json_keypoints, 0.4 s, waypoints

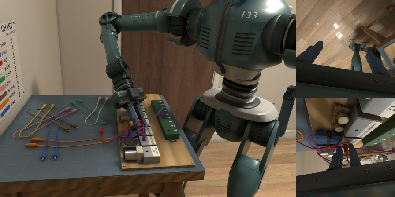R 336 -144 57, 10 70 -70, -99 13 -1, 17. L 380 334 227, 0 0 -100, 0 -100 0, 110. Base. Camera 862 368 444, -68 -63 -37, -69 72 5
{"right": {"points": [324.4, -228.2, 141.2, 354.9, -146.1, 57.0, 317.9, -141.3, 56.6]}, "left": {"points": [379.6, 333.8, 347.1, 379.6, 268.7, 227.1, 379.6, 398.7, 227.0]}, "base": [0.0, 0.0, 0.000]}

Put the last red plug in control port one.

{"right": {"points": [326.3, -254.5, 184.6, 354.2, -174.0, 98.0, 317.2, -169.1, 98.7]}, "left": {"points": [379.2, 333.6, 347.3, 379.2, 268.5, 227.3, 379.2, 398.5, 227.2]}, "base": [0.1, 0.0, 0.000]}
